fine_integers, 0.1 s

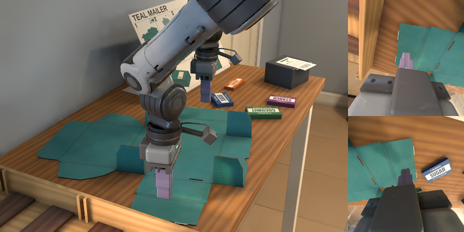R 360 -256 903, 0 0 -100, -4 -100 0, 0. L 384 242 904, 0 0 -100, -4 -100 0, 0. Base. Camera 220 1016 1457, 17 -89 -43, -98 -18 0
36004,-25576,90309,-31408,605,53,0,38352,24243,90368,-31372,680,42,0,0,0,0

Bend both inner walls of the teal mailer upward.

35997,-29138,88337,-31406,608,16,500,38535,27858,88348,-31365,676,9,106,-1,-16,1
